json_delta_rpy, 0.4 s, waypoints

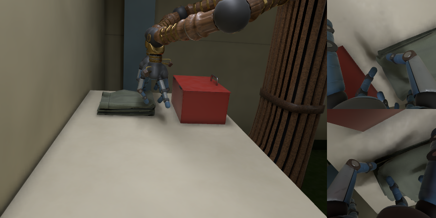R 641 -132 79, 0 0 -100, 94 35 0, 46, tips 0 -33 179, 146 0 157, 0 32 179, -146 0 157. L 639 104 79, 0 0 -100, 93 36 0, 45, tips 0 32 179, 146 0 158, 0 -32 179, -146 0 158. Base. Camera 734 1246 418, -12 -94 -32, -99 11 7

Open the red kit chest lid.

{"right": {"position": {"x": 16.0, "y": -41.0, "z": 146.5}, "rotation": {"roll": -0.1, "pitch": 0.1, "yaw": 8.8}, "thumb": {"thumb_x": 0.0, "thumb_y": 0.0, "thumb_z": -0.1}, "index": {"index_x": -0.6, "index_y": 0.0, "index_z": 0.5}, "middle": {"middle_x": 0.0, "middle_y": -0.4, "middle_z": 0.0}, "ring": {"ring_x": 0.9, "ring_y": 0.0, "ring_z": 0.6}}, "left": {"position": {"x": 15.2, "y": 46.6, "z": 146.7}, "rotation": {"roll": 0.0, "pitch": 0.1, "yaw": 0.0}, "thumb": {"thumb_x": 0.0, "thumb_y": -0.2, "thumb_z": -0.1}, "index": {"index_x": 0.7, "index_y": 0.0, "index_z": 0.1}, "middle": {"middle_x": -0.1, "middle_y": -0.6, "middle_z": 0.0}, "ring": {"ring_x": 0.1, "ring_y": 0.0, "ring_z": 0.1}}, "base": {"forward": -0.1, "left": -0.1, "turn_left": 0.0}}
